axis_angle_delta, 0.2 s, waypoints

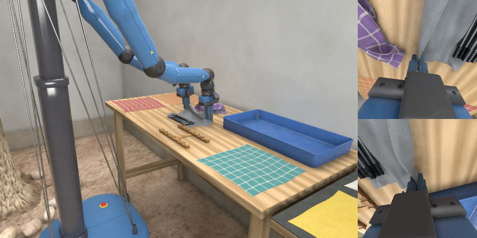R 601 -173 39, 14 0 -99, 99 0 14, 7. L 599 39 40, 15 1 -99, -99 1 -15, 6. Base. Camera -265 -1200 478, 52 79 -32, 84 -54 1

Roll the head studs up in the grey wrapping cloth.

right position: 0.3 0.2 -1.1; rotation: 0.12 -0.99 0.00 1.1; gripper: 0.7
left position: 0.3 0.2 -1.0; rotation: -0.33 0.94 0.06 0.7; gripper: 0.7
base: 0.0 0.0 0.0
